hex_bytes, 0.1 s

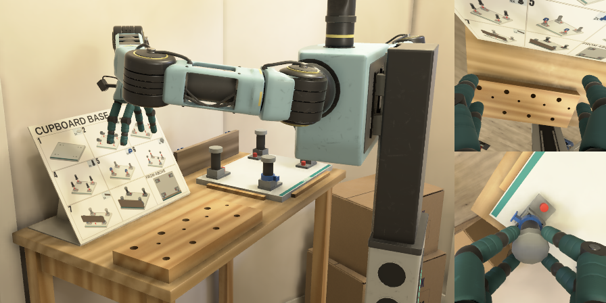R 273 424 1719, 0 100 0, -99 0 -13, 22, tips 19 -19 131, 19 20 131, -19 21 131, -19 -20 131. L -228 304 1252, 0 100 0, 40 0 92, 112, tips 19 66 131, 19 -66 131, -19 -66 131, -19 66 131. Base. Camera 512, 0 27 96, 100 0 0

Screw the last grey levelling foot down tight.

8078008047FE7F5694C008017DF8048008208028008208038007DF803800800800800800800000800800800800800800800800800800800800800800800
